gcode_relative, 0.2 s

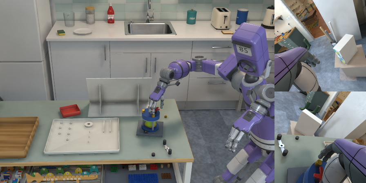R 479 -294 161, 0 0 -100, 82 57 0, 73, tips 16 3 124, 24 90 125, 6 91 125, -10 41 66. L 362 385 397, 0 0 -100, -94 -34 0, 96, tips 15 12 123, 21 -106 124, 4 -106 125, -13 -107 122. Base. Camera 1018 1305 1169, -22 -86 -47, -97 24 2

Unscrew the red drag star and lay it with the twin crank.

T1 G91 G1 X0.6 Y-13.9 Z-0.4 A0.0 B0.0 C0.0 S72.4
